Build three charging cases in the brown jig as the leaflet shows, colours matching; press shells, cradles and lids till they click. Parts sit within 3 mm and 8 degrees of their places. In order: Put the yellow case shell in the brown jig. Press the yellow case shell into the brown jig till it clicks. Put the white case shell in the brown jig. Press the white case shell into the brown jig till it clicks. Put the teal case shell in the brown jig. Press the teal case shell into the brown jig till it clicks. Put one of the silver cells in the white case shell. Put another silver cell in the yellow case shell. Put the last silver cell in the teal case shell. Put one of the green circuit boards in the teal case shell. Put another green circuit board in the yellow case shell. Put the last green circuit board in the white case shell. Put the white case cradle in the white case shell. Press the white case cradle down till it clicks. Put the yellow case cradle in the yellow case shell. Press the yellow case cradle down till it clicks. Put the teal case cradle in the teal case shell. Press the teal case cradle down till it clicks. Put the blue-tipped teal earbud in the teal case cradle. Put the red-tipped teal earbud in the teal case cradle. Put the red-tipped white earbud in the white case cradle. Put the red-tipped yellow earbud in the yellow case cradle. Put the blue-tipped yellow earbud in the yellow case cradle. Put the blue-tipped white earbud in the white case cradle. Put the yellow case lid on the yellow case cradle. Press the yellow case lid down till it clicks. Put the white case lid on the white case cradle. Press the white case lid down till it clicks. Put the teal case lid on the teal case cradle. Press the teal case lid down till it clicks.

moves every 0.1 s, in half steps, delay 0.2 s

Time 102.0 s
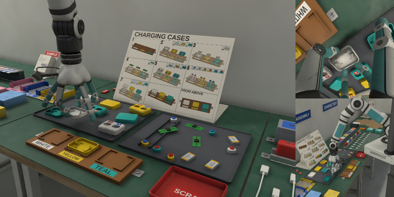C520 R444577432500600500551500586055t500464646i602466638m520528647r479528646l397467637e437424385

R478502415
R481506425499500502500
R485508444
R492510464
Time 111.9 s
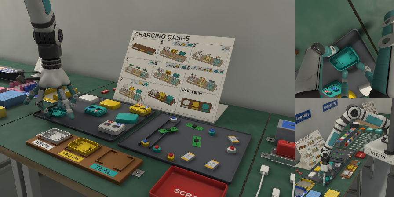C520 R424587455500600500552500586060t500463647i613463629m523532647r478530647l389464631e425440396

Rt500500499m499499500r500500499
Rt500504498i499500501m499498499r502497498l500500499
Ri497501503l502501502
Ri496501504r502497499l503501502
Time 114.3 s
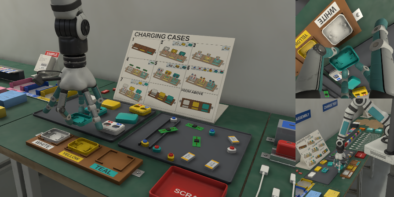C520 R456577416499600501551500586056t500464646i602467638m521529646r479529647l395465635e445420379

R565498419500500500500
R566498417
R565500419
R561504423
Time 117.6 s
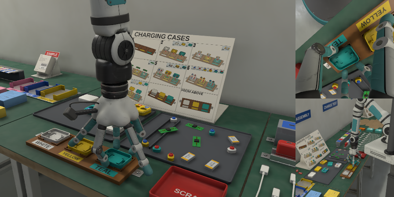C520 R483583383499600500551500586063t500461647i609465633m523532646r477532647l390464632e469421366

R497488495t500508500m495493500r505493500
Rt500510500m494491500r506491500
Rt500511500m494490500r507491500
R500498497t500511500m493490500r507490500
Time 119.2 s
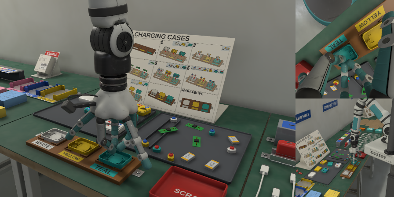C520 R483580382499600500551500586005t500491643i612463630m507509644r493509644l390464632e468418364

R500518497i504499496l497499497
R501518498t500497501i503499498l497499497
R500514497
R498516496i503499497
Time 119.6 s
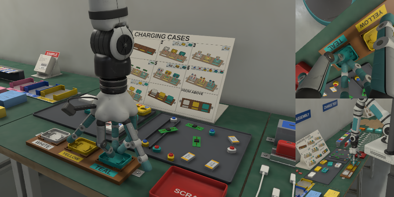C520 R483582382499600500551500586013t500485647i609465632m508512646r492511646l389464631e469421366

R498520496
R498522499
R500526497m502503502r498501501
R500528497t500499501
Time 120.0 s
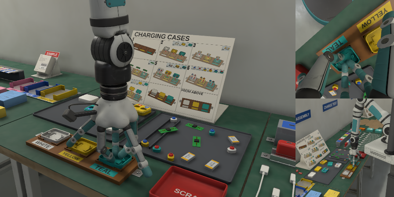C520 R483585382500600500551500586011t500486646i612464630m507510645r492512646l389464631e470423367

R498524499t500497502m504506503r496502502
R498506499500500500500t500496502m505506503r496503502
R498488499t500495502m505507503r495503502
R500486497m506508504r495503502
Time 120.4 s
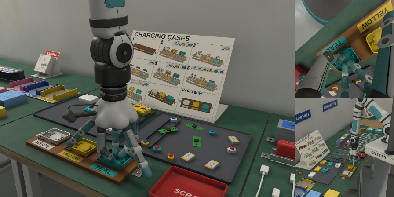C520 R483585382500600500551500586011t500486645i612464629m507510645r492512645l389464631e470423367

R500490497t500498501
Rt500501500m501501501r500501500
Rr502499499
R500496497t500501499
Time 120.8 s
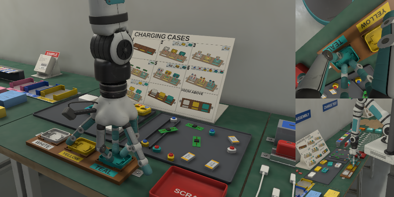C520 R483583382500600500551500586022t500481647i612464629m512516648r488515647l389464631e469421366

R500490497m499500500
R500484497m499499499
R500480497
R500480497m499499499
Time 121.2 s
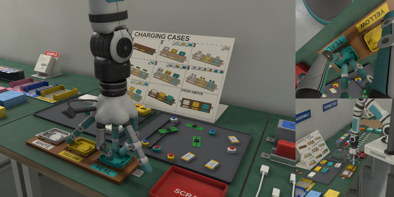C520 R483582382500600500551500586020t500483646i612464629m511515648r490514646l389464631e469420365

hold
Rm499499500
hold
hold
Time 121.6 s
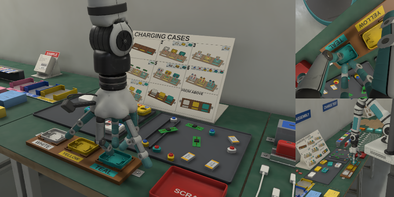C520 R483579382500600500551500586018t500483646i612464629m510514647r490514646l388464630e467418364

hold
Rt500490504m506509503r494508504
Rt500466508m520528507r480528508
Rt500445504m534547504r466547504
Rt500441496m536549496r465549496
Rt500460492m525534492r475534492
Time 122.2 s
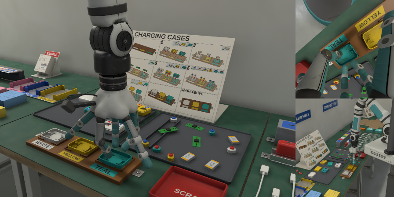C520 R483579382500600500551500586060t500460653i612464629m522530653r478530653l388464630e467418364

Rt500481494
Rm505507497
hold
hold
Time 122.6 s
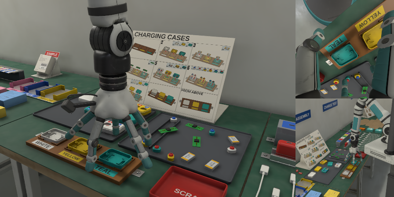C520 R483579382500600500551500586158t500411647i612464629m552571647r448571647l388464630e467418364

hold
R513492503500506500500t500508500m498497500r502497500l499499499
R529486509500512500500t500512500m496494500r504494500
R554486517500520500500t500512500m494492500r506492500
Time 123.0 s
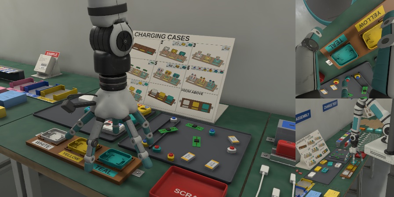C520 R483579382500600500551500586158t500410646i612464629m553573647r447572647l388464630e467418364

R577492524500528500500t500508500m494492500r506492500l499500499
R593496530500536500500t500506500m494492500r506492500
R600496534500538500500t500504500m494491500r506492500
R603496534500538500500t500504500m494491500r507491500
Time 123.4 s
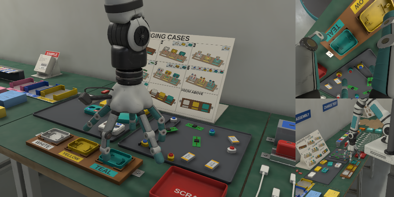C520 R497577387500600500566500576137t500425647i612464629m546563647r454562647l388463630e473420362

R603498534500540497500t500505500m493491500r507491500
R603498534500540497500t500507500m493491500r507491500
R602498535501538498500t500507500m493491500r507491500
R605498535501538498500t500508500m493491500r507491500
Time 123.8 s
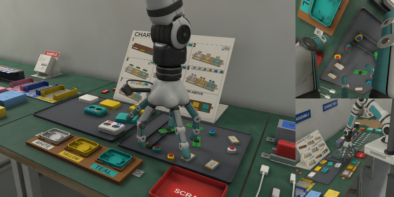C520 R519577395500600500585500553116t500431647i612464629m538552647r462552647l389464631e481427362

R605500535500538500500t500508500m493491500r507491500
R603500534500540500500t500508500m493490500r507490500
R600500534501538498500t500508500m493490496r507490496
R596504533501536498500t500509500m493490492r507490492
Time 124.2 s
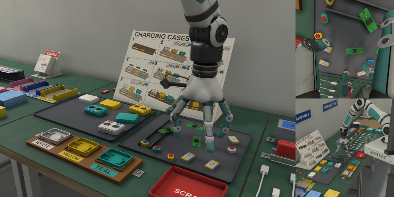C520 R542577403499600499597501526091t500441647i612464629m530541647r470541647l389464631e489440363

R586510529501532498500t500510500m494491489r506491489
R561514521500524497500t500510498m494492490r506492490
R538516512500514497500t500511493m494492493r506492493
R517510504501506498500t500511490m494492497r506492497
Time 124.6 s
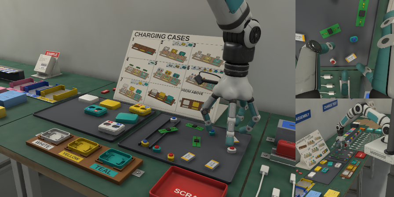C520 R562579410499600500600501500063t500452647i612464629m521529637r479528637l389464631e496455365

Rt500510489m498498499r502498499
R500498497501500498500t500510492m498497499r502497499
Rt500510496m498497500r501498500
Rt500508499
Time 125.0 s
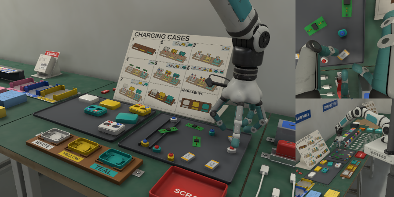C520 R565581411499600500600501496042t500467635i612464629m515522633r485522633l389464631e497458365

Rt500498501i499500500m498497498r502497498l499500499
Rt500506495i496501504m493490493r507490493l501500501
Rt500502499i501500499m501500500r500499500l498499498
Rt500503500m502502502r498502502
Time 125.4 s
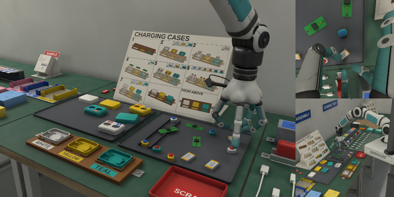C520 R565581411500600500600500496032t500473633i612464630m513518632r487518632l389464631e497458365

hold
Ri503499497
hold
hold
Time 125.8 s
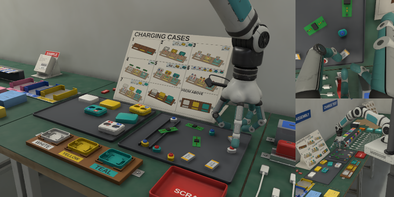C520 R565581411500600500600500496030t500477632i610465632m514518632r486518632l387463629e497458365

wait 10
R498508496
R497518495
R497526495
R498526499
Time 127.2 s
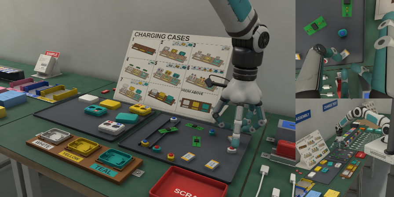C520 R565582411500600500600500496030t500477632i611464631m514518632r486519632l387463629e497460365

R498524499
R498518499
R500510497
R500506497
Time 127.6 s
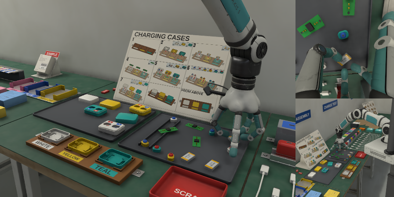C520 R565588411500600500600500496030t500477632i611464631m514518632r486519632l387463629e498464365

hold
hold
Rt500502500i501499498m499499500r501499500
Rt500505500m497496500r503497500
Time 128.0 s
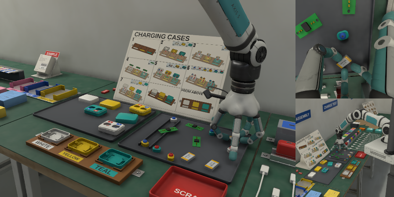C520 R565590411500600500600500496030t500477632i611464631m514518632r486519632l387463629e498464366

hold
Rt500505500i503499497m497496500r503496500
Rt500504500m497496500r503496500
Rt500504500m497496500r503496500
Rt500501499m500499499r500499499
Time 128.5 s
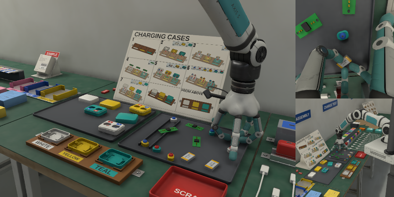C520 R565590411500600500600500496020t500482633i609464633m511514633r489515632l387463629e498464366

Rt500502497i501500499m500498497r500499498l502501502
Ri499501501l504501504
Rt500502498i498501501m500498499l505502504
Ri499500501
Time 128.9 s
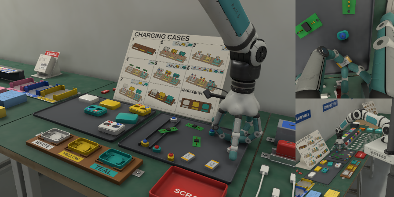C520 R565590411500600500600500496019t500482633i609465633m510514632r490515632l388464630e498464366

hold
Rl499500499
R498494499
R498478499m501498499r499499500
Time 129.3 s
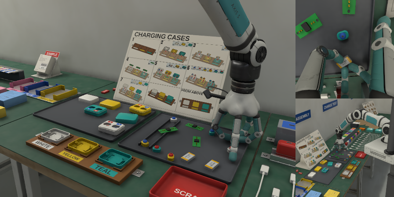C520 R565590411500600500600500496019t500482632i606465635m510514633r490515632l396466637e498464366

R497462497
R487460494500496500500t500501499i501500499l495498496
R471468488500490500500
R446476480500480500500
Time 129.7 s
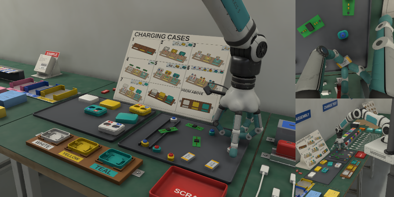C520 R564584411500600500600500496020t500482632i607465635m510514633r489515632l397467638e497459365

R423482470500470500500
R405488466500464500500i503499497
R398494465500462500500
R397496463499462502500l499500499
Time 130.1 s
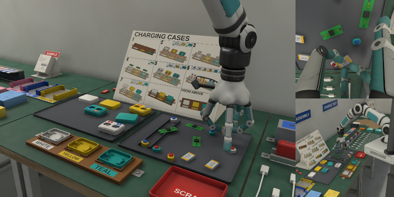C520 R551580406500600500599500514020t500482632i605466636m511514632r489514632l392465634e491443364

R397498461500462503500
R397498461500462503500r500501500
R397498461500462500500
R395498462500462500500
